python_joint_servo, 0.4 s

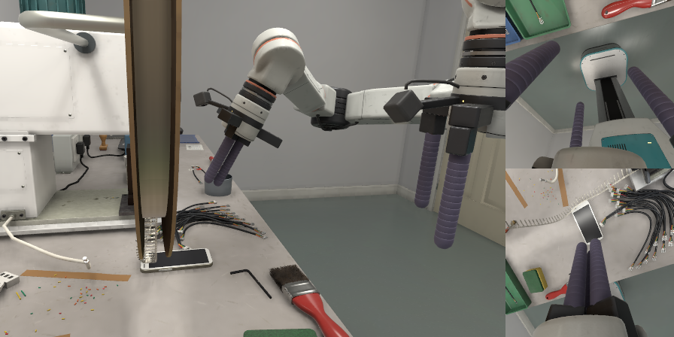R joints 71 61 121 115 29 111 172, 640 -288 163, 45 -4 -89, 30 -94 19, 8. L joints 133 37 67 124 94 92 -131, 429 72 214, 0 0 -100, 0 -100 0, 116. Torso joints 624. Camera 754 365 355, -27 -93 -25, -96 27 5
right.servo_j([1.235, 1.060, 2.117, 2.013, 0.509, 1.936, 3.005])
right.gripper.move(0.008)
left.servo_j([2.327, 0.644, 1.175, 2.161, 1.643, 1.605, -2.286])
left.gripper.move(0.116)
torso.move(0.624)

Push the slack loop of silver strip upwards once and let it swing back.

right.servo_j([0.970, 0.914, 2.226, 2.027, 0.226, 1.777, 3.009])
right.gripper.move(0.000)
left.servo_j([2.326, 0.644, 1.174, 2.163, 1.642, 1.603, -2.284])
torso.move(0.625)
